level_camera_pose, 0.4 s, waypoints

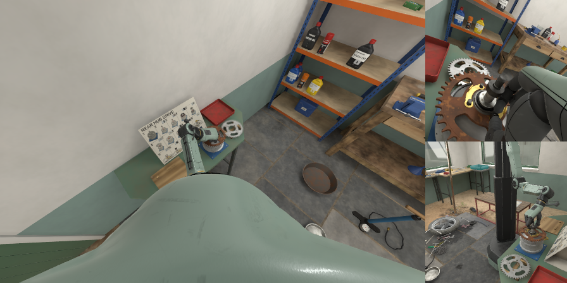R -13 833 538, 4 99 16, 95 -9 29, 1, tips 22 42 129, 25 69 131, 8 54 77, -13 51 68. Base. Head -3 58. Camera 973, 0 85 53, 100 0 0
R497708385504599516595491529001t500500500i500500500m500500500r500500500 B500500500 E500500

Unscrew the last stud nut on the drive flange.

R497708384506599514599492514001t500499500i500501500m500500501r500500501
